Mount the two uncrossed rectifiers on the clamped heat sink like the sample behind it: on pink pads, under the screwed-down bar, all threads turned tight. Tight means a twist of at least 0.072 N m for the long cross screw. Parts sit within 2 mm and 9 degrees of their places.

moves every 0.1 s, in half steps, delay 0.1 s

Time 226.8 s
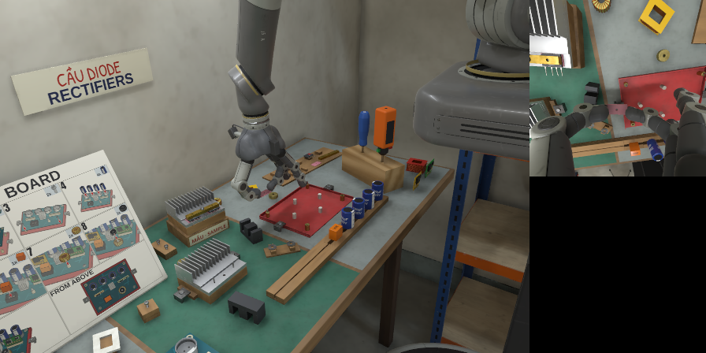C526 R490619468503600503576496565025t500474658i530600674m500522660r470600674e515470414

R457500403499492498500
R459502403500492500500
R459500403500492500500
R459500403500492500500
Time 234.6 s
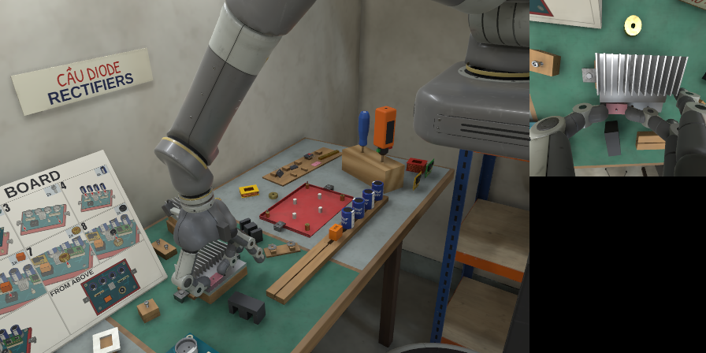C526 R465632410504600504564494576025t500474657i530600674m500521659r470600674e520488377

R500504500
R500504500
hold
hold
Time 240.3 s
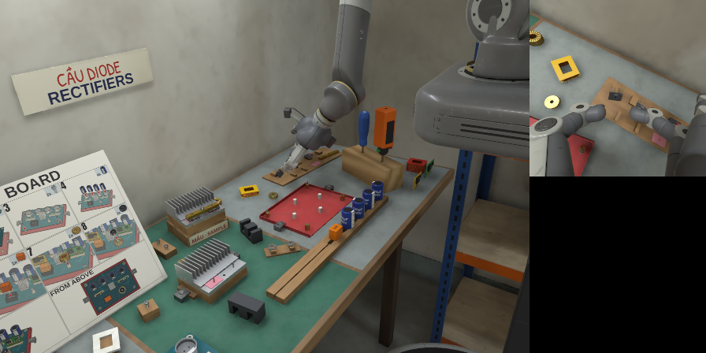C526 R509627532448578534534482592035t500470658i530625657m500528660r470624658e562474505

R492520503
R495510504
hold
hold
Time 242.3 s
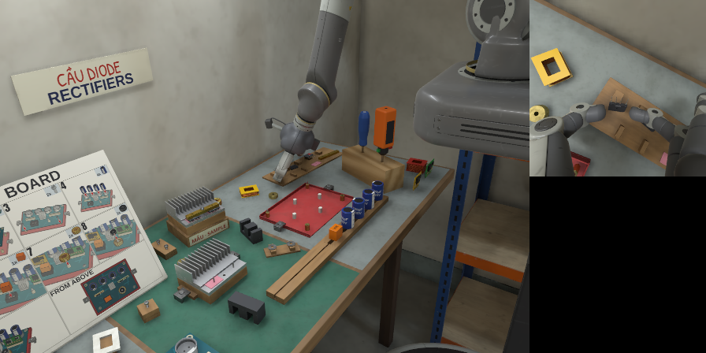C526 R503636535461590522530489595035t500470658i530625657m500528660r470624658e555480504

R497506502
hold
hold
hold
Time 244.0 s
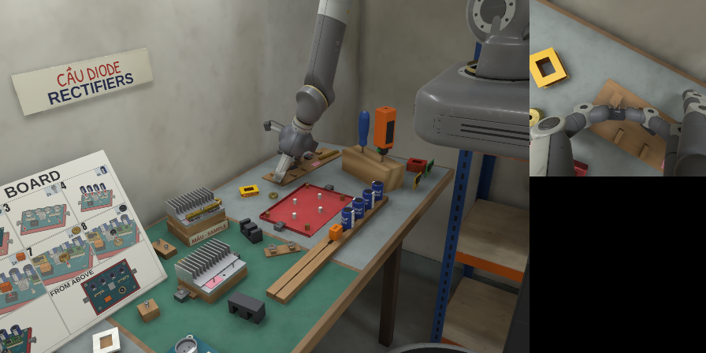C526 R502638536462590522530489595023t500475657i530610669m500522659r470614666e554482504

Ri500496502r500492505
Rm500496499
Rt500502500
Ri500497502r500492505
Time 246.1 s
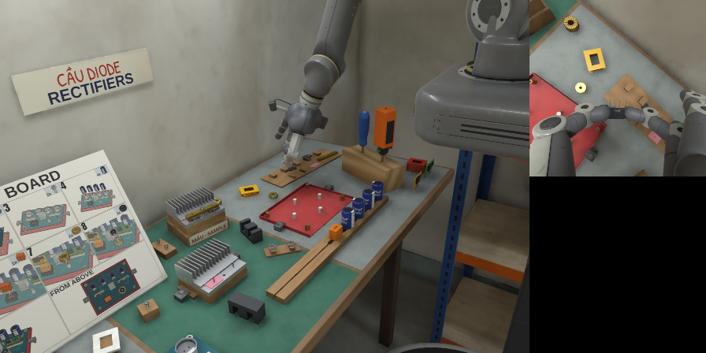C526 R508619522462592513505488599022t500476658i530608669m500522660r470608669e565462499

R531502430497464492500i500495503r500496503
R530502429499464491500r500495503
R528500430500464493500i500495503r500495503
R524500431500464493500
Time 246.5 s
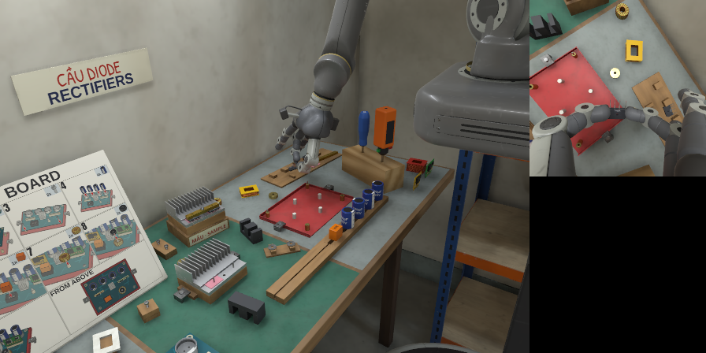C526 R515619506465594502477490597022t500476658i530605671m500522660r470605671e569460498

R521500433500466493500
R515500435500466493500
R512500435500464493500
R510500436501464492500
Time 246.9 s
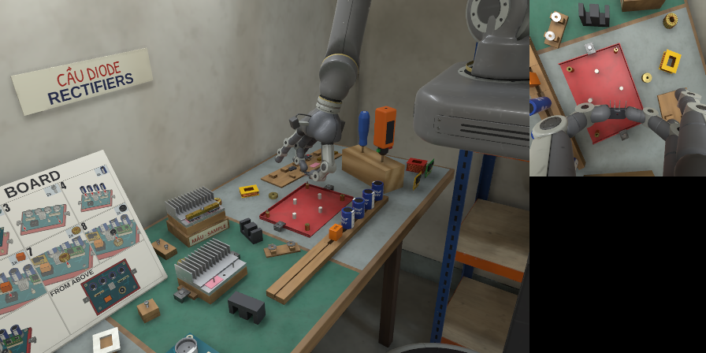C526 R520618491471595494452491587022t500476658i530602673m500522660r470602673e566457495

R507500438503466493500
R501500437503466493500
R495500439503464493500
R494500440503464493500
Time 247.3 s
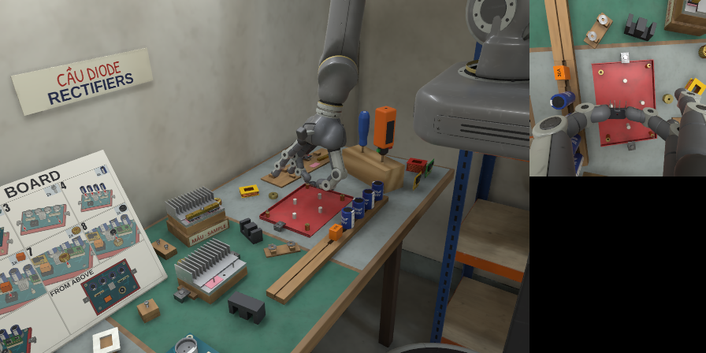C526 R521618477478597489430492571022t500476658i530601673m500522660r470601673e558455489

R491500440505466494500
R487500441505464494500
R482500441505464494500t500502499i500503498m500497499r500503498
R480500442504466495500i500505497r500505497
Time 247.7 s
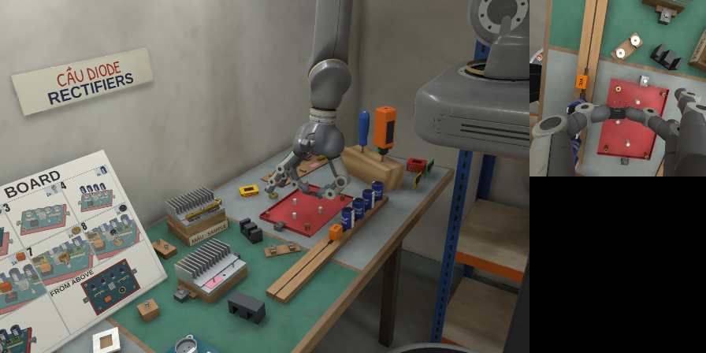C526 R520619464486598487413494548022t500476658i530601673m500522660r470601673e547454479

R476500443505466496500i500506496r500506496
R472500444506464495500i500505497r500505497
R468500446506464495500
R465500449506466498500i500503498r500503499e473504463
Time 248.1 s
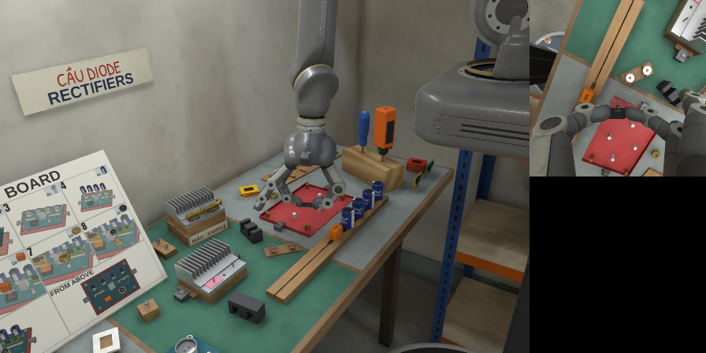C526 R514619451493599489403496523022t500476658i530607670m500522660r470607670e538453467

R464498450506466498500
R458498449506464498500
R455500449507464500500
R452500451507466500500r500501499
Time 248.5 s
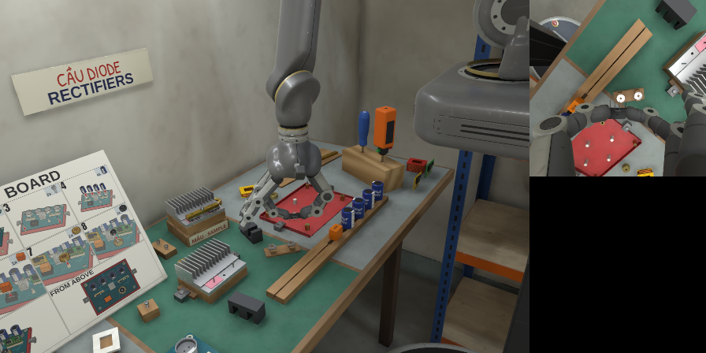C526 R506618440498600492400497495022t500476658i530610668m500522660r470610668e532455460

R448500452507466500500m500496498
R444500454507464500500
R441500456507464503500i500499501r500499500
R435498455507466503500i500498501r500497502
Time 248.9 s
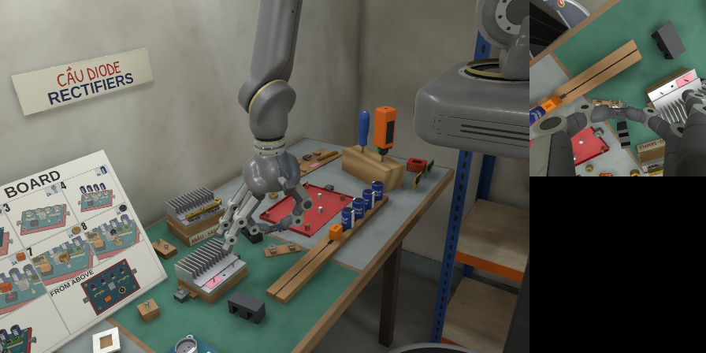C526 R495619429500600497405499468022t500476658i530610668m500522660r470611668e526459454

R435500455507466503500i500496502m500495498r500496503
R435500455507464503500t500503499i500495503m500494498r500494503e473528480
R435500455507464503500i500495503r500495503
R438500459507466503500i500495503r500496502
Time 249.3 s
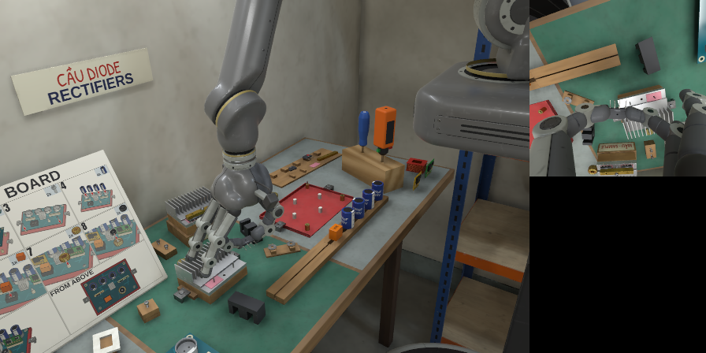C526 R480619419498600502417500444022t500476658i530606670m500522660r470607670e520464449

R442506461507468503500r500496502
R451516466507474503500
R466518477504482502500i500498501
R483510490
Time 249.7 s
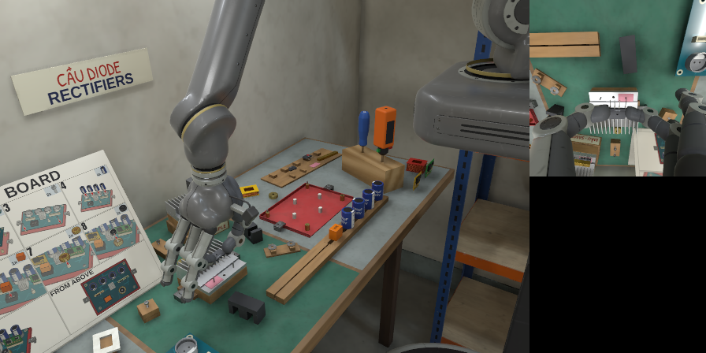C526 R469620412497600506432502427022t500476658i530602672m500521660r470602673e515471443

R497502500t500502499i500501500m500496498r500501500
Ri500504498r500505498
Ri500506497r500506497
R499508498500498500500i500506497r500506496
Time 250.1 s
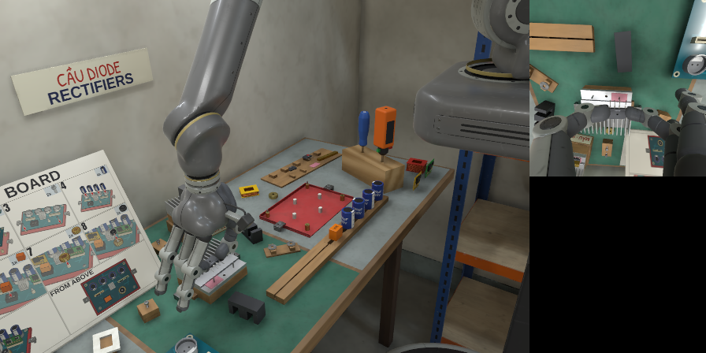C526 R466622409496600507436503423022t500476658i530602673m500521660r470602673e513473441

R495526496500496500500i500505497
R495534496
R499526498
R500512500i500501499r500502499
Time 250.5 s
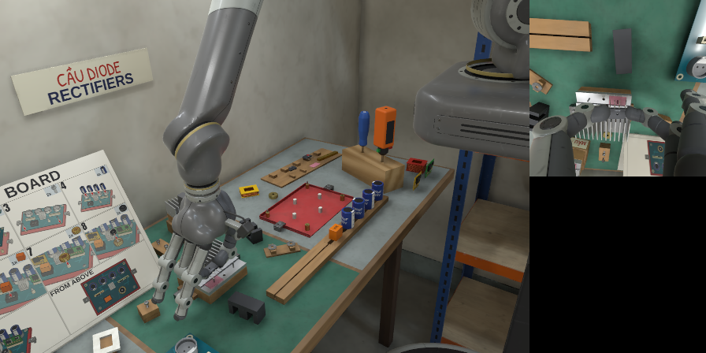C526 R465627409496600507437503422022t500476658i530609669m500521660r470608669e511477440

hold
R500500500
hold
hold
hold
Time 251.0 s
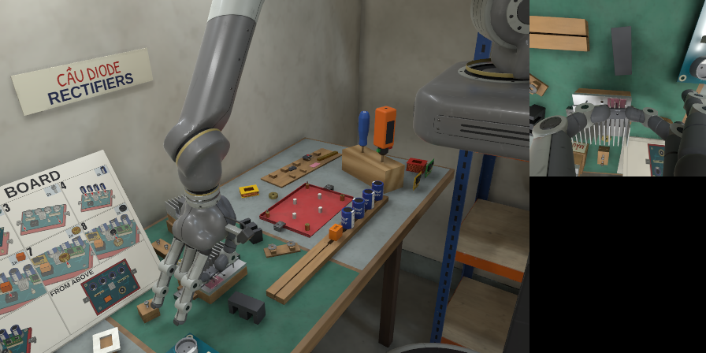C526 R465628409496600507437503422022t500476658i530610668m500521660r470610668e511478440

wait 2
R504502499495504494500
R509502499491508487500
R506504498493506490500
R502506499
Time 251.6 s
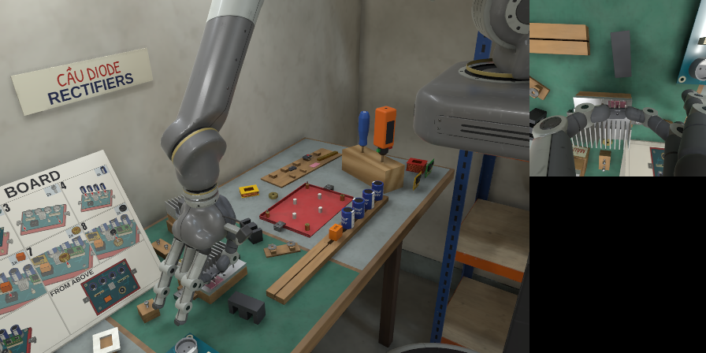C526 R466628408499600505436503423022t500476658i530610668m500521660r470610668e511480444

R502506499
R500506500
hold
R500504500
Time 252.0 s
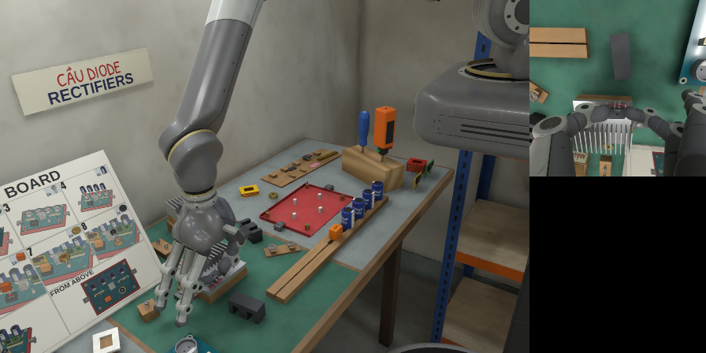C526 R466630408502600503434504425022t500476658i530610668m500521660r470610668e510482444

R502504499
R500504500
R501504502
hold
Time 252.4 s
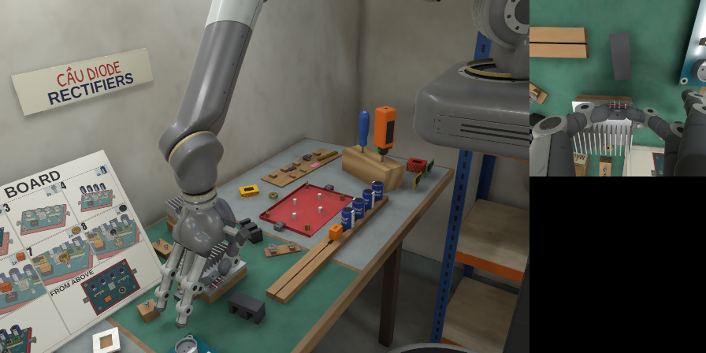C526 R466630408502600503434503425022t500476658i530610668m500521660r470610668e510482444

Ri500499501r500499501
Ri500498502m500495497r500497502
R500502500t500503499i500495503m500494497r500495503
R500504500i500495503
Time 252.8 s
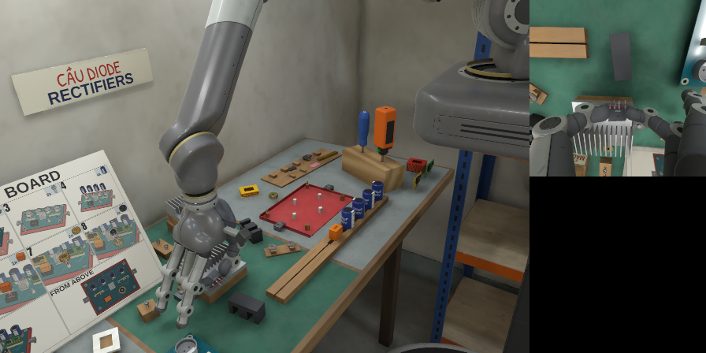C526 R466631408502600503434504425022t500476658i530609668m500522660r470610668e510482444

R500508500i500496502r500495503
R498510501i500496502r500495503
R498508501
R500506503i500497502r500497501
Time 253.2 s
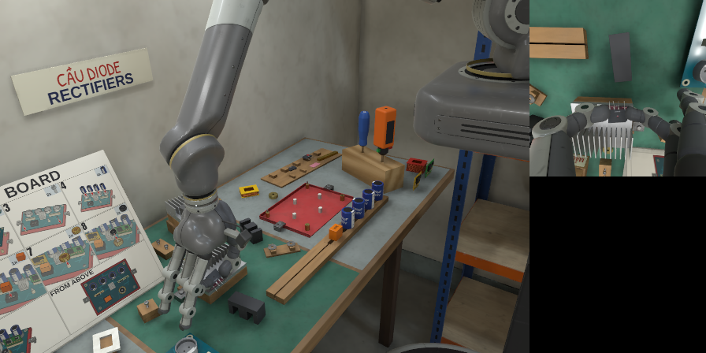C526 R466632408502600503434504425022t500476657i530604672m500521659r470604672e509483444

hold
R497506502
hold
hold
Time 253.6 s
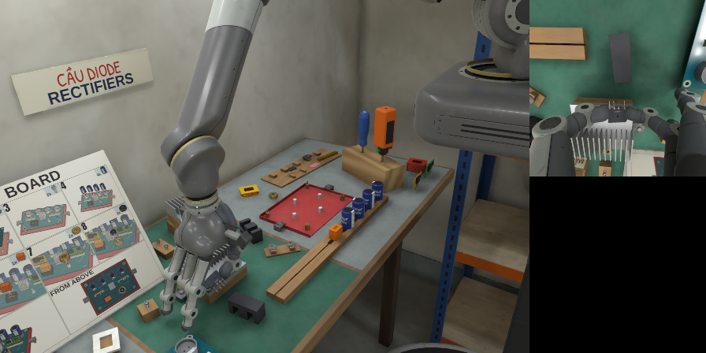C526 R467632408502600503434504425022t500476658i530601674m500521659r470601673e509483444

hold
hold
hold
hold
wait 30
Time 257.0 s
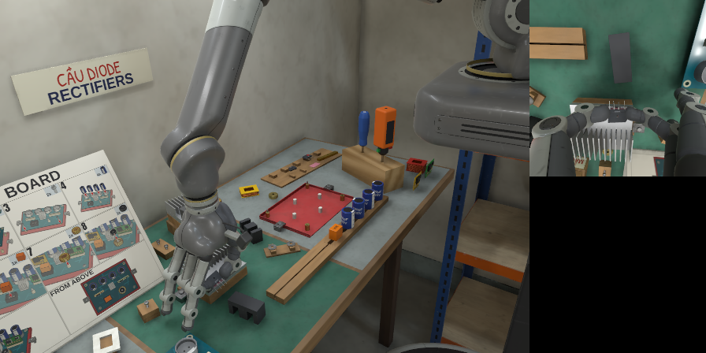C526 R467632408502600503434504425022t500476658i530601674m500521659r470601673e509483444

hold
hold
hold
hold
hold
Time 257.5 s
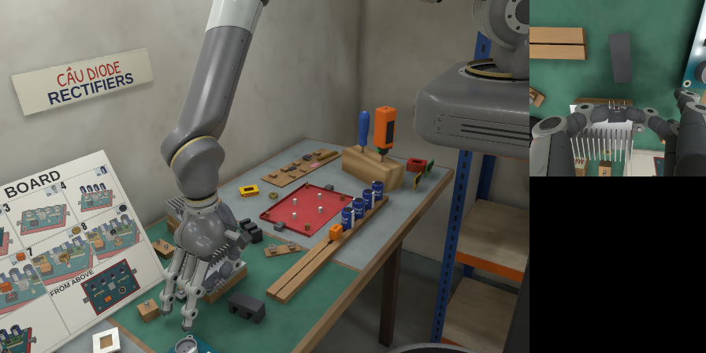C526 R467632408502600503434504425022t500476658i530601674m500521659r470601673e509483444

hold
hold
hold
hold
hold
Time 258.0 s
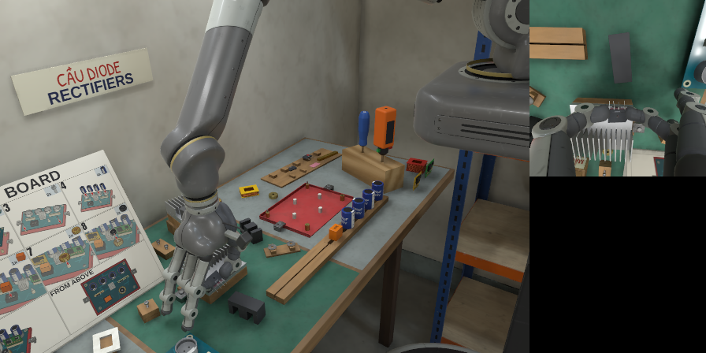C526 R467632408502600503434504425022t500476658i530601674m500521659r470601673e509483444

hold
hold
hold
hold
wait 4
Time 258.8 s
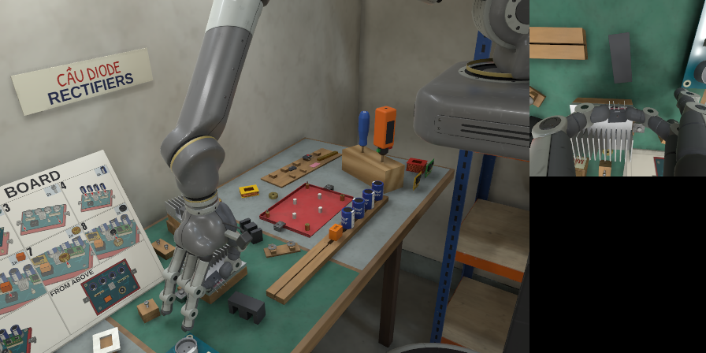C526 R467632408502600503434504425022t500476658i530601674m500521659r470601673e509483444

hold
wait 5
Ri500499500m500495499r500499501
hold
hold
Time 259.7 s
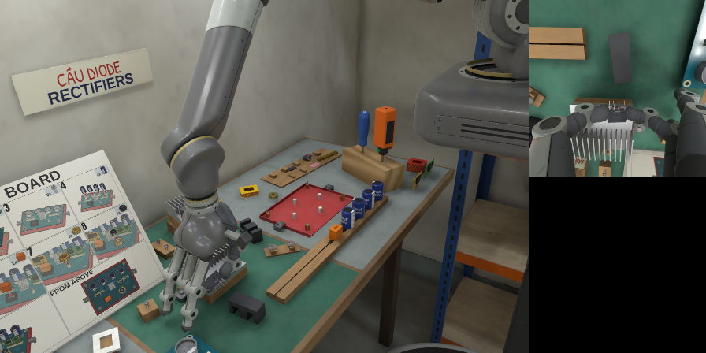C526 R467632408502600503434504425022t500476658i530600674m500521659r470601673e509483444

R497500502
R497496502
R497494502
R497494502
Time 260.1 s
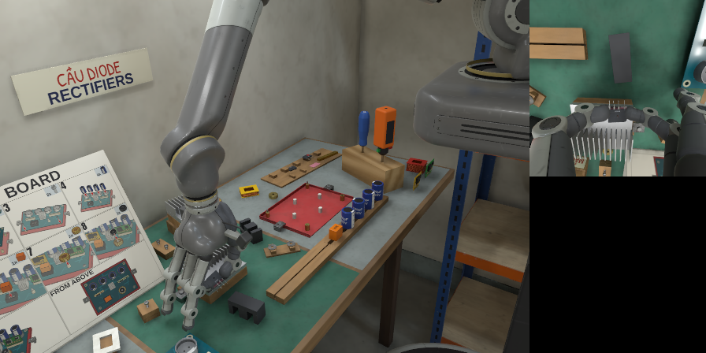C526 R467632408502600503434504425022t500476658i530600674m500521660r470600674e509483444

R497492502
hold
hold
hold
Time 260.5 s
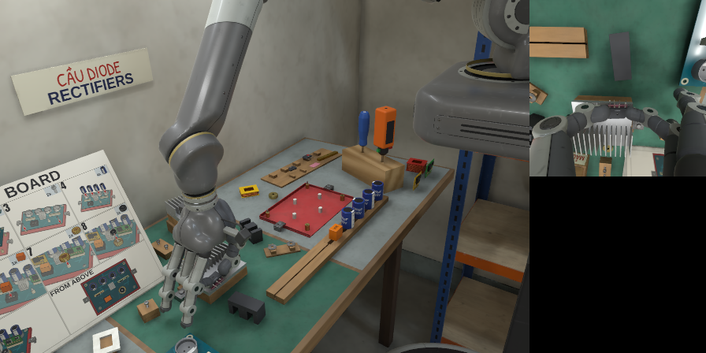C526 R466631408502600503434504425022t500476658i530600674m500521660r470600674e510482444

R500490500
R501482502497502500500t500502499i500502499m500496498r500502499
R500480503495502496500i500506497m500497498r500505497
R499480506491504491500i500507496r500507496
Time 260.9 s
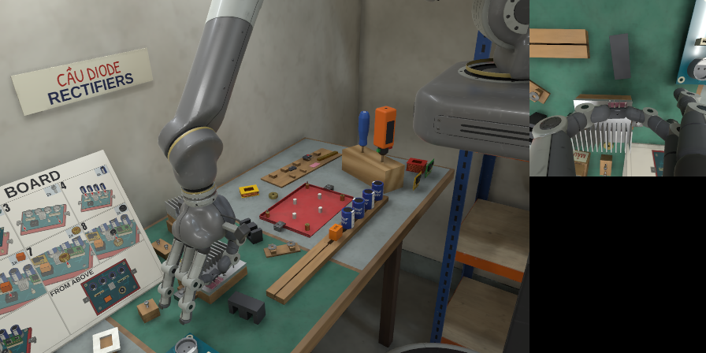C526 R466628408502600502434503425022t500476658i530601673m500521660r470601674e511481445

R495484511487506489500i500507496r500507496
R491488519483508487500i500505497r500505497
R490492530481508484500
R487494539480508482500i500501500m500496498
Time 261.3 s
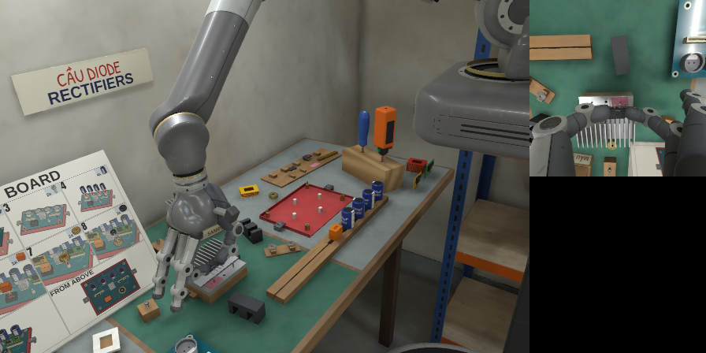C526 R465625411511599491431501428022t500476658i530608669m500521660r470608669e512483455

R485498541481508484500i500498501r500499501
R484504539483508487500t500503499i500496502m500495497r500496502
R485508531489506491500i500496502r500494503
R490510520494504495500i500495503r500495503
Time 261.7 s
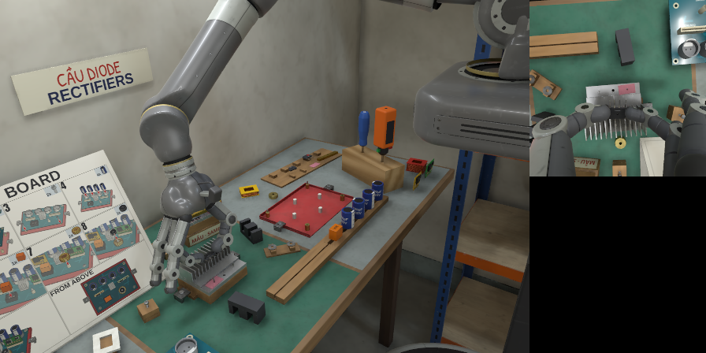C526 R462625420520595478427500432022t500476658i530606670m500521660r470606670e514493467

R494510509t500502499i500498501m500496498r500498501
R496508505i500501499m500497499r500502499
Ri500504497r500505497
R500504500i500505497r500506497
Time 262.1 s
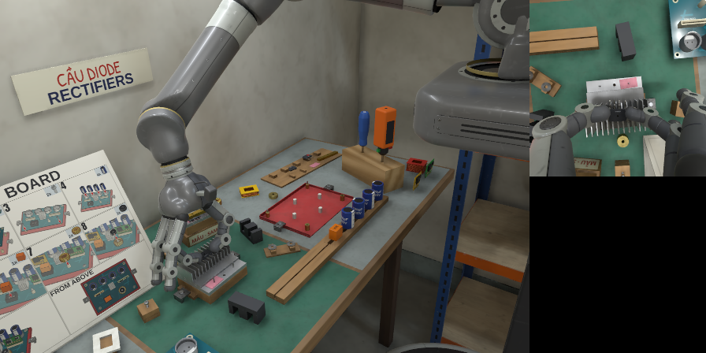C526 R461626421522594476426500433023t500476658i530604672m500522660r470603672e514497469

Ri500504498m500496498
hold
Rr500499500
Ri500498501m500495498r500498501
Rm500496499
Rt500501500i500499500m500499500r500501500
Rt500499500i500502499m500501500
Rt500497500i500502499m500502500
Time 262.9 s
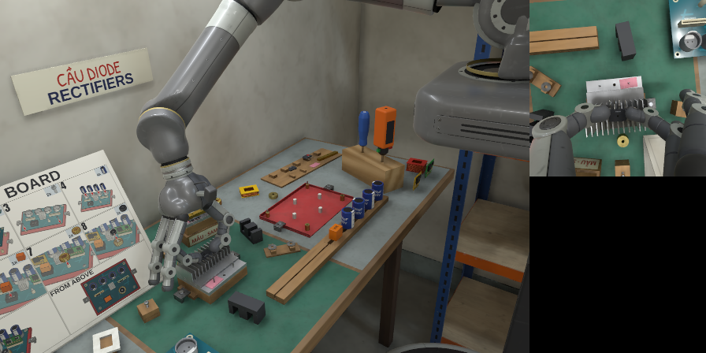C526 R461626421522595476426500433023t500476657i530607670m500522660r470608669e514497469

Rm500503500
hold
hold
Rt500498501m500503501
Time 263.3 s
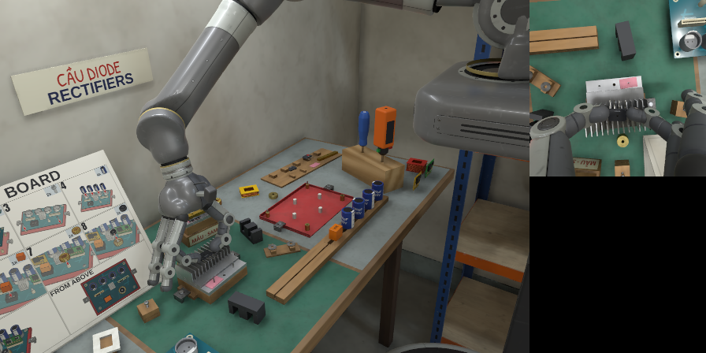C526 R461626421522595476426500433025t500475657i530609668m500523659r470609669e514497469

Rt500497501
hold
R500502500503498500500
R500500500507496507500e501486494
R500498500515494514500t500498501m500502501
R498498501520494520500m500500501
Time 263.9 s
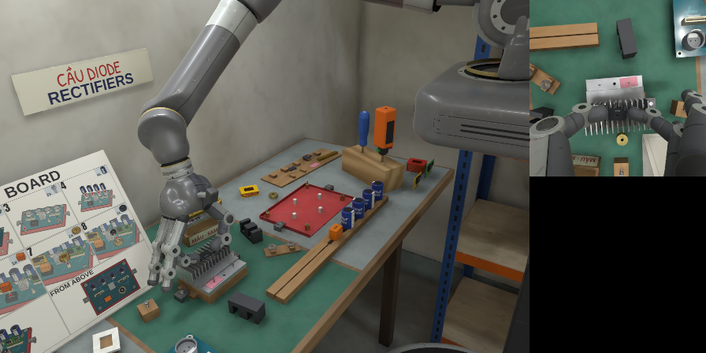C526 R461626421520596478427500432029t500473657i530609668m500525660r470609669e514495468

R496498501521492522500t500499501i500503498r500503498
R496500501522492521500t500500501i500507495m500499500r500507495
R498500501521492519500t500501500i500510493r500511492
R500500500512494513500i500510493r500510492
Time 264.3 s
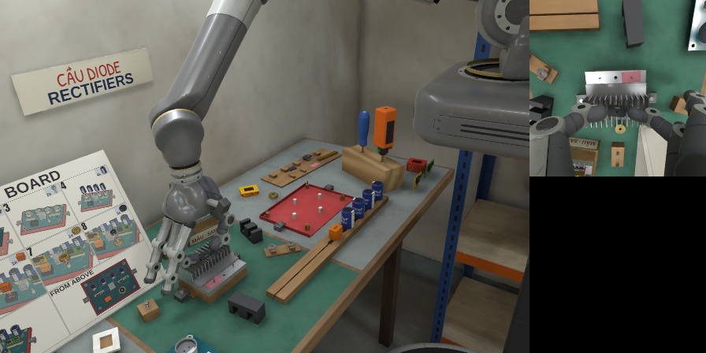C526 R459627422504600496431500427031t500472658i530613666m500525660r470613666e513485460

Ri500507495r500507494
Ri500504496r500504496
Ri500502498r500503497
R499500498r500503497
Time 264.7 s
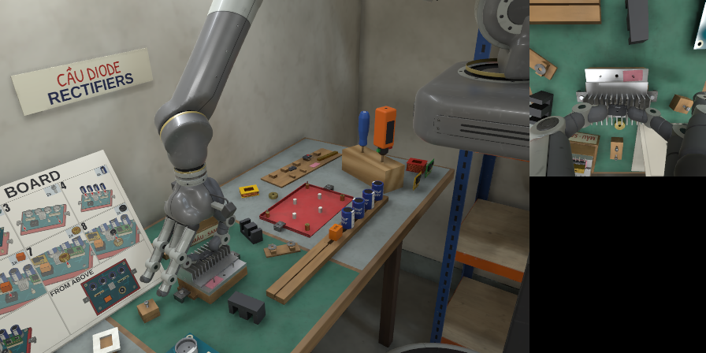C526 R459627423500600500433500426030t500472658i530622659m500525660r470619662e513481456

hold
R500500500500502500500t500504500i500502499m500496500r500507494
R498500501500504500500t500505500m500495500
R498500501500504500500m500495500
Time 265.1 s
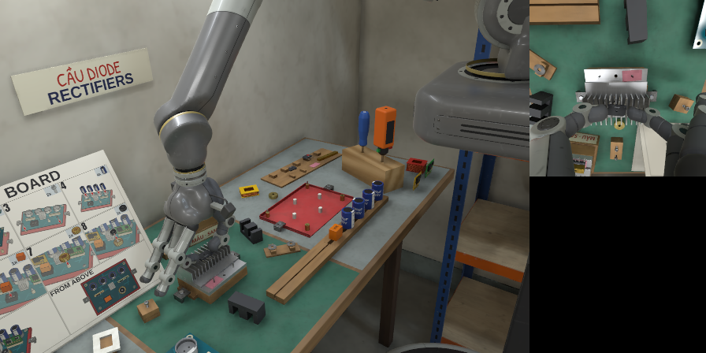C526 R459627422500600500432500427027t500474658i530625657m500523660r470619662e513481455

R500502503500504500500t500504500m500500499
Rt500499500m500498499
Rt500500499i500499501m500495498r500499501
Rt500500499i500495504m500494498r500494505
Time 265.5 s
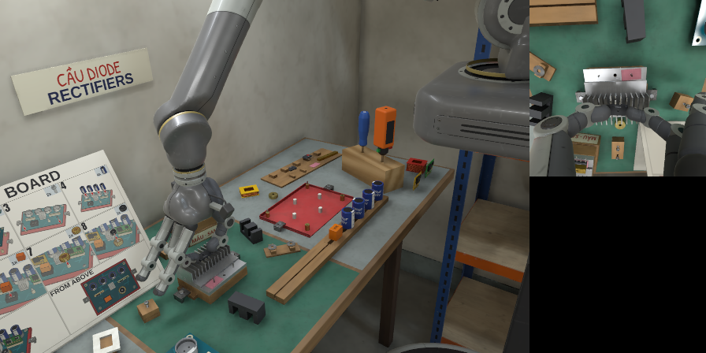C526 R459627423500600500430500428023t500476658i530623659m500522660r470623658e513482455

R500500500t500502498i500492506r500492507
Ri500492506r500492507
Ri500492506r500493505
Rt500503499i500492505
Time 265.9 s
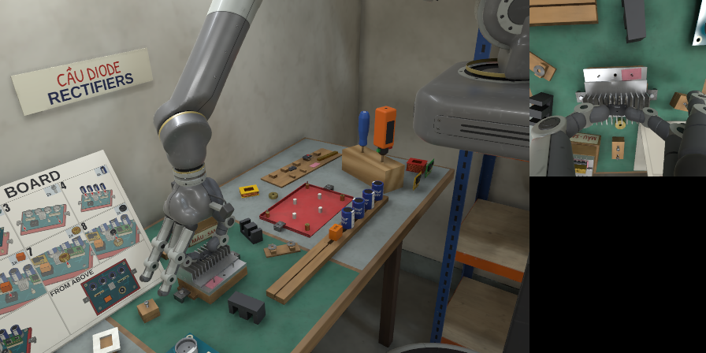C526 R459627423500600500430500428023t500475658i530615665m500521659r470615665e513482455

Ri500492505r500498501
R500498500
R500494500i500494504m500496499r500504497
R502490499
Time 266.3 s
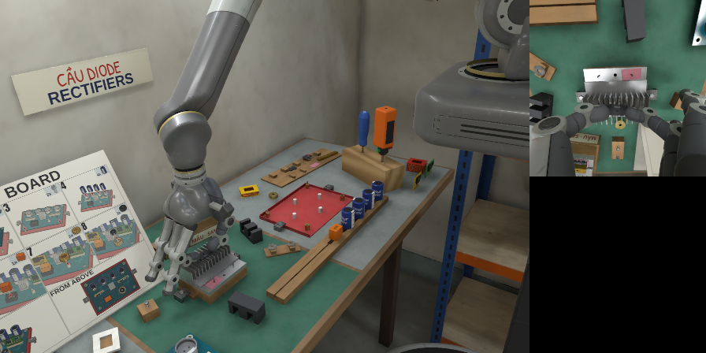C526 R459627423500600500430500428023t500475658i530607670m500521660r470606671e513481455

R504488492500498500500
R507488483502496499500
R512492472502496499500
R516500461502494499500
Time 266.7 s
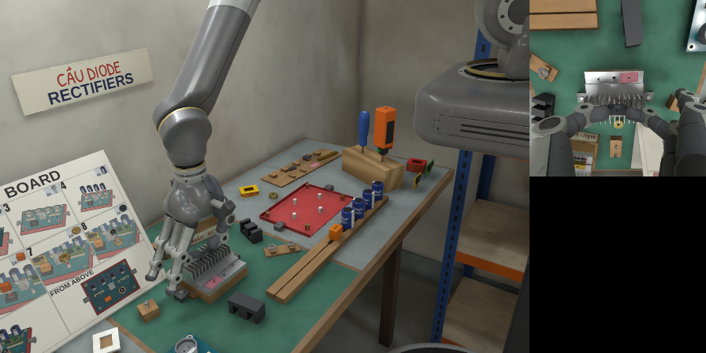C526 R460624420500600500432501427022t500475658i530602673m500521660r470606671e514479454

R518508457503492498500i500501499m500495498r500505497
R518512460503492498500e490508475
R515516467
R510518480500498500500i500498501
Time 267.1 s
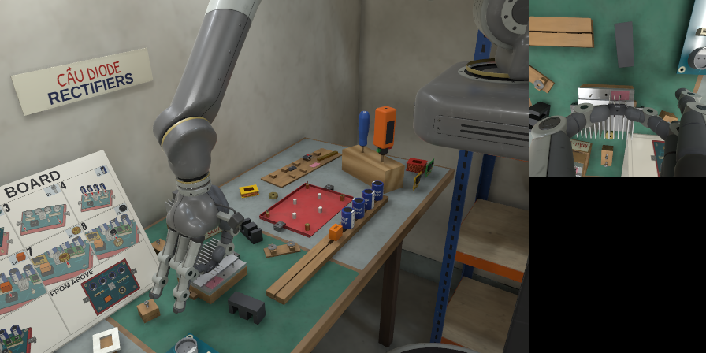C526 R464626411501600502436503424022t500475658i530602673m500521660r470609670e512480448

R505512489500498500500
hold
hold
hold
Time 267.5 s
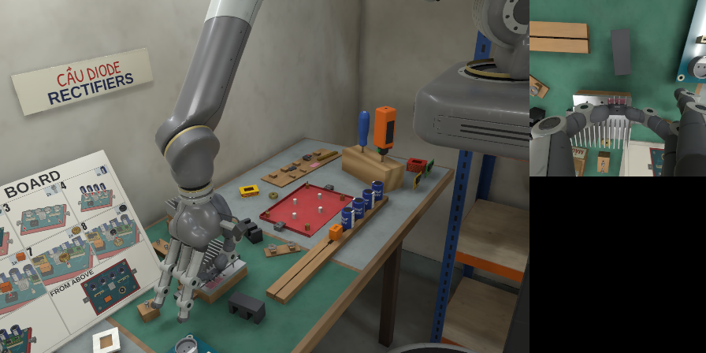C526 R465628409502600503436503423022t500475658i530601674m500521660r470609669e511481446

hold
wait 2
R501502502
hold
R501504502
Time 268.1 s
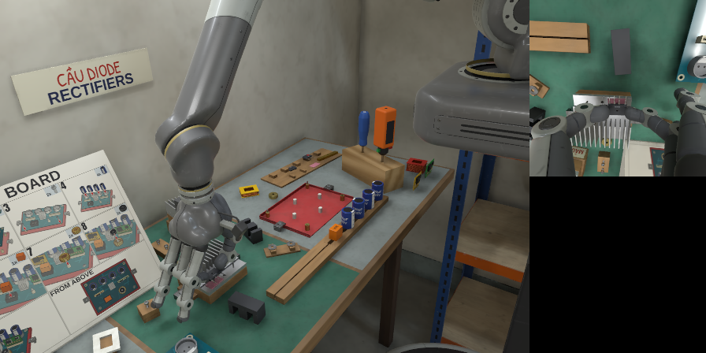C526 R465628409502600502436503423022t500475658i530601674m500521660r470609669e511481446

R501506502
R500508500
R500506500
R500504500
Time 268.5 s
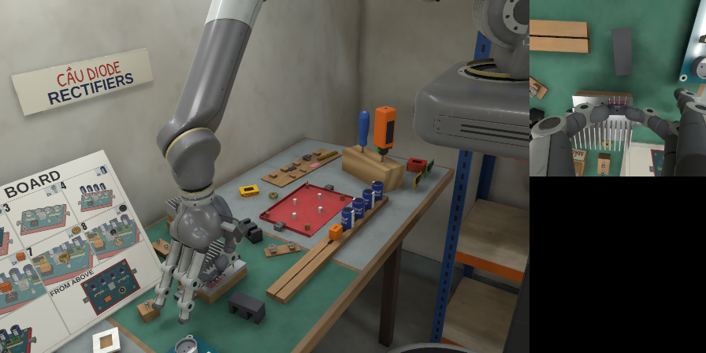C526 R465629409502600502436503423022t500475658i530601674m500521660r470609669e510482446

R500504500
R501506502
hold
hold
